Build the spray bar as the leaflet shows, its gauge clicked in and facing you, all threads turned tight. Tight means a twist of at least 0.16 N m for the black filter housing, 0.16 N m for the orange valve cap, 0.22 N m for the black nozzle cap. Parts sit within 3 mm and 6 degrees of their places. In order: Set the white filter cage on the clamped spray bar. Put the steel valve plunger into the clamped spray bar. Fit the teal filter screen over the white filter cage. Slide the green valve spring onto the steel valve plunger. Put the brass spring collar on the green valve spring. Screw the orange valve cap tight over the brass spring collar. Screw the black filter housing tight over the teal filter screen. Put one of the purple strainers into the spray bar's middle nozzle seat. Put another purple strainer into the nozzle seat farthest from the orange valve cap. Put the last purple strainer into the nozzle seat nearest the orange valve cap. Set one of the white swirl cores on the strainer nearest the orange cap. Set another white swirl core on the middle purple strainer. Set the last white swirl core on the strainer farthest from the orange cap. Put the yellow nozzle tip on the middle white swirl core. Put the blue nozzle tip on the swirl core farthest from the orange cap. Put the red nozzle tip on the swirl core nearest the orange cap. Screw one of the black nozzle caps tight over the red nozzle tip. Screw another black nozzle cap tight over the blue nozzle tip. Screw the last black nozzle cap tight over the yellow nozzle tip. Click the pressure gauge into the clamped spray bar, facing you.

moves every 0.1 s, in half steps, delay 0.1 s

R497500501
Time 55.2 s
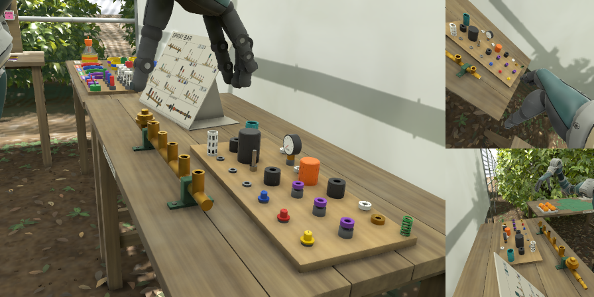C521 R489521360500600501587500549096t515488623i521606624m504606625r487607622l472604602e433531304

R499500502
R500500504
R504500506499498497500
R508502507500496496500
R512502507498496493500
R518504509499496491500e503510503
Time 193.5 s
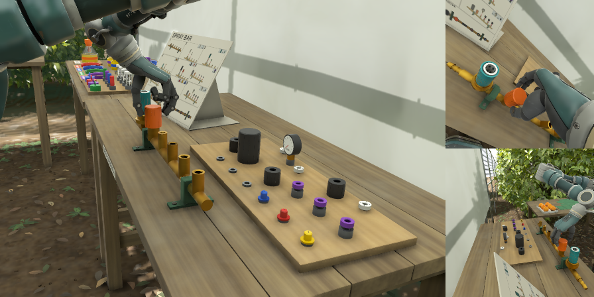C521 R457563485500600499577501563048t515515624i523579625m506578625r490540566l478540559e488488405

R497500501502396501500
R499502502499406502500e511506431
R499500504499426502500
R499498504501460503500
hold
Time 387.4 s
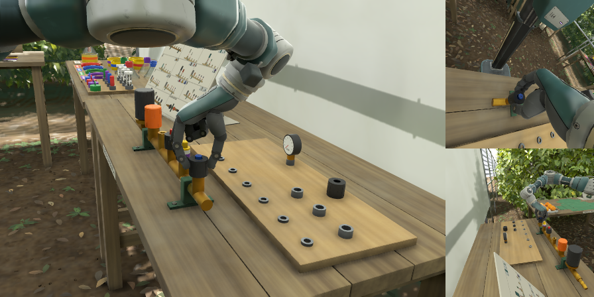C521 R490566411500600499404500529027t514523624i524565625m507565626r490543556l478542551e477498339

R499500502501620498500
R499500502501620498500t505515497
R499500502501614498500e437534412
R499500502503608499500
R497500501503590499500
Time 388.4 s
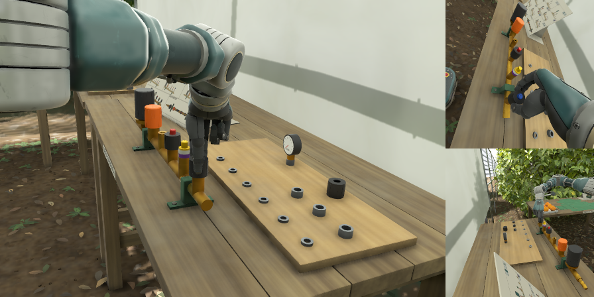C521 R490566411500600500497500600028t515523624i523565625m507565626r490543556l478542551e460507314

Rt500502500i500499500m500499500
R496500500501498498500t500499500i500501500m500501500
R496500500500490500500t500499500i500502500m500502500e504512501
R496500499500458500500t501499500i500502500m500502500e518510515
R498500499502424501500t501498500i500503500m500502500
R499498502502398501500t500495500i500507500m500508500r500499502l500499501
R497496501502388501500t500497500m500508499r500498504l501497503
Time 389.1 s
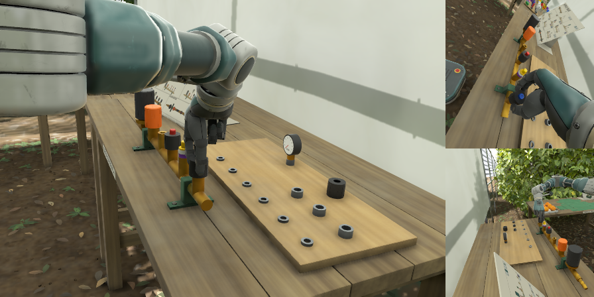C521 R490566411500600499460501592034t515520624i524569625m507569626r490543556l478542551e466507321

R498496499502384501500t500499500m500505499r500499503l500499504
R498498499502384501500t500501500i500502500r500499506l500499503
R498498499500382500500m500499500e549484591
R498498499500382500500r500499505l500500503e541476590
R499496497500382500500r500500502l501501503
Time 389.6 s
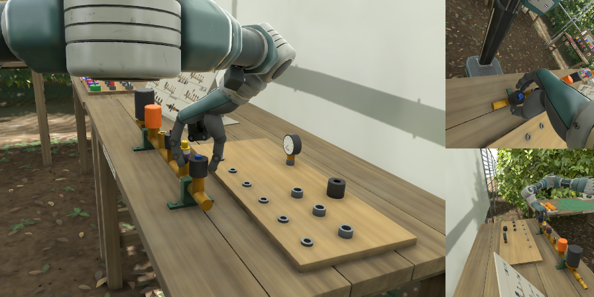C521 R490566411500600500401500513042t515518624i524575625m507575625r490540564l478539555e479503343

R499498497500384500500r500500502
R501500498498384499500l501500502e517480564
R501500498499384497500e509462557
R501498498501382498500l500499501e501454543
R501496498500382500500e496456528
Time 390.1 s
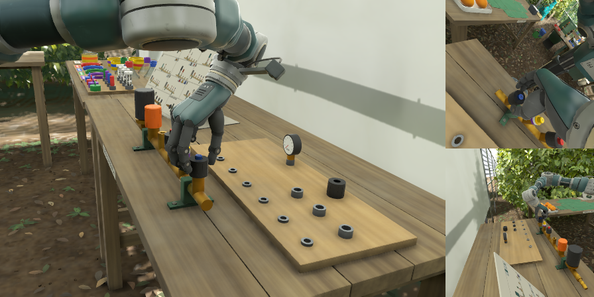C521 R490566410500600500439500421041t515518624i524575625m507575625r490540566l479540559e483496359

R500498500500384500500e491454518
R500500500500384500500
R497500501500384500500e489478479
R497500501500384500500
R499498502500384500500
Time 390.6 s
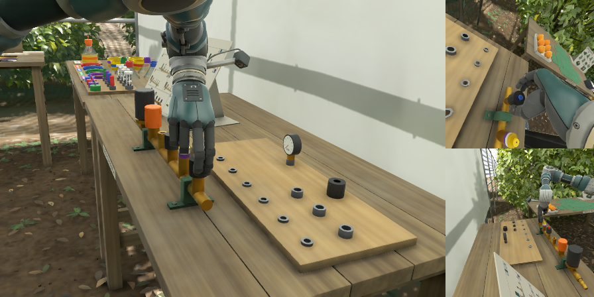C521 R491566410500600500538500408041t515518624i524575625m507575625r490540566l478539559e480488357

R499498502500384500500
R497500503499384502500
R496500505501384503500e459552380
R496500505502384501500
R497500501502384501500
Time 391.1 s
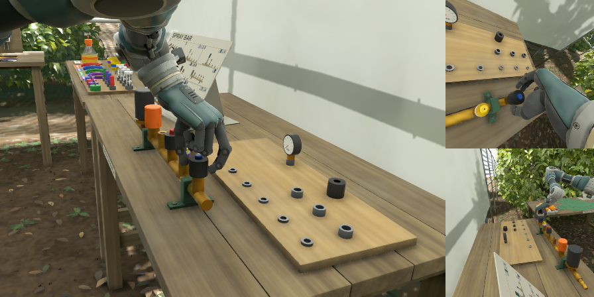C521 R491566411499600500599501486041t515518624i524575625m507575625r490540566l478539559e472496331

R497500503503390499500
R497498503503398499500
R499498504503416499500
R501498503504450501500
hold
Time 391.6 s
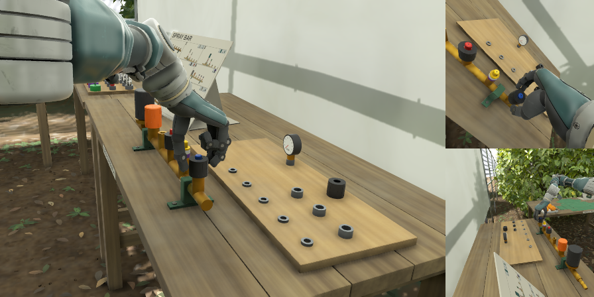C521 R490566411501600499574500567041t515518624i524575625m507575625r490540566l478539559e458507313

hold
hold
hold
hold
R496502499
hold
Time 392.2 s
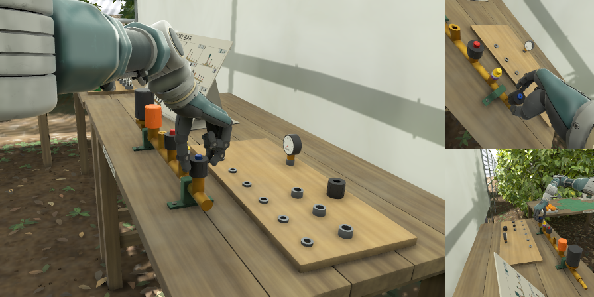C521 R491566411500600500572500569041t515518624i524575625m507575625r490540566l478539559e458508312

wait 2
Rt500504500i500496500m500496500
R496498500498502499500t500505500i500495500m500495500
R494498498t500505500i500495500m500495500
R494498500500502500500t500505500i500495500m500495500
R494500500500502500500t500504500i500495500m500495500
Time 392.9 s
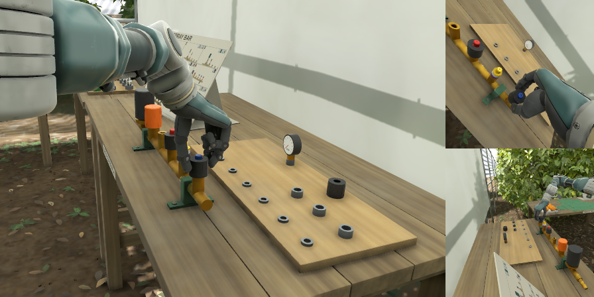C521 R490566410500600500573500568031t515523624i524570625m507570625r490540566l478539559e458508312

R496500500500504500500t500504500i500501500m499500500
Rt500504499i500498499m499498499
R496500500500508500500t501512497i499493498m500494498r500500497l501500498
R496500499498540499500t502519494i499489497m500489496e518506515
R498500499498574499500t502519494i498488497m500488496r500500497l501500497e541504539
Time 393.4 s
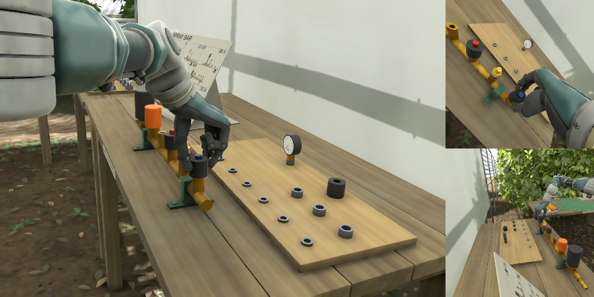C521 R490566410500600500577500564027t515527624i524569625m506569625r490540565l479539558e459508314

R497500501498598499500r500500497
R498498499499610497500r500500497l501500498
R498498499499616497500r500500497l500500498e575464613
R499498497499618497500m499490496r500500497l500500498
R499498497498618499500e551468611
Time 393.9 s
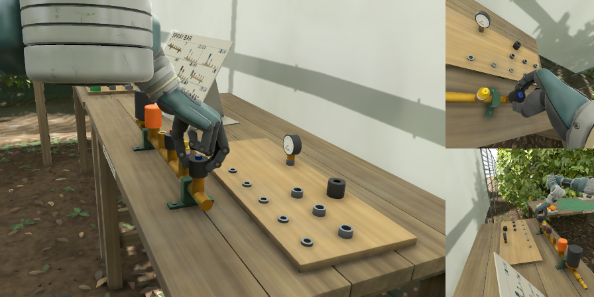C521 R490567411500600501598501478026t516527624i524568625m506568625r490540560l479539555e477502338

R499498497498618499500t501520494r500501497l500501498e534448604
R499496497496618499500e519434597
R499496497496618499500e511450574
R499496497498618499500i499490498r500501499l500501499
R498496495501618498500
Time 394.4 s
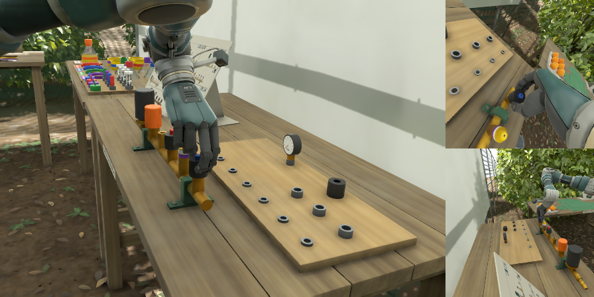C521 R490567411500600500530500405026t515526624i524567625m506567625r490541557l479540552e482492359

R498496495500616500500e505514508
R497498497498616499500m500492498r499501499l500501499
R497498497498618499500
R497498497501618498500
R497498497501618498500
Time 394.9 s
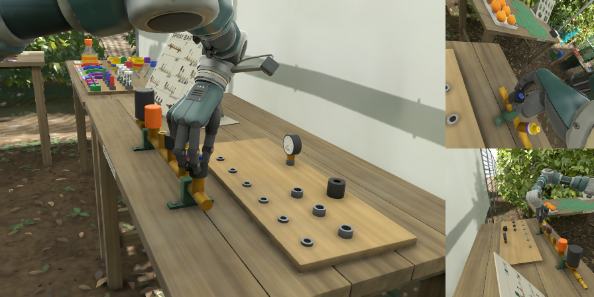C521 R490567411500600499433499426026t514525624i524566625m506566625r490542556l478542551e482496357

R497498497501618498500
R496498499501618498500
R496498499503618499500
R496500499503618499500t505522494m500492497r500501500
R496500499501618498500e450510405
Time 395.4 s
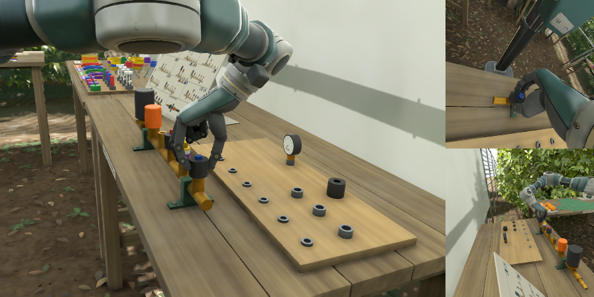C521 R490567410500600499405500530026t513526624i524566625m506567625r490542556l478542551e477501338

R496500499501618498500
R496500499501618498500
R496500499501614498500
R496500500501606498500
R496500500501590496500t506520494m500490496
